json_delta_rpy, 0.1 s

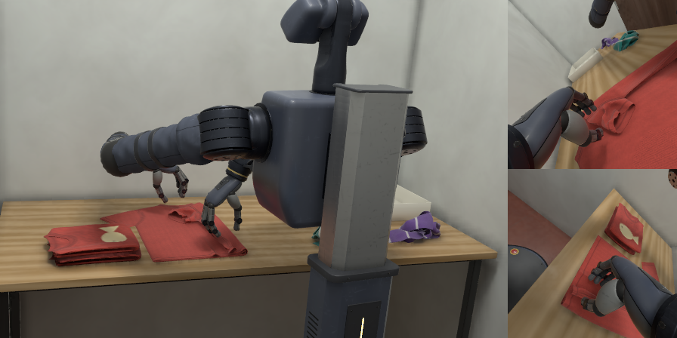R 302 108 69, -3 -25 -97, 10 96 -25, 36, tips 15 21 125, 21 72 125, 4 73 125, -13 73 122, -28 75 109. L 612 157 67, -3 -30 -95, 9 95 -30, 36, tips 15 -21 125, 21 -72 126, 4 -72 125, -13 -73 121, -28 -75 109. Base. Camera -1074 692 610, 88 -41 -24, -41 -91 7

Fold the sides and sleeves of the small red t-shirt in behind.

{"right": {"position": {"x": -0.5, "y": 1.2, "z": 1.4}, "rotation": {"roll": 1.0, "pitch": 0.0, "yaw": 0.0}}, "left": {"position": {"x": 0.2, "y": 0.1, "z": 1.3}, "rotation": {"roll": 0.5, "pitch": 0.1, "yaw": 0.0}}}
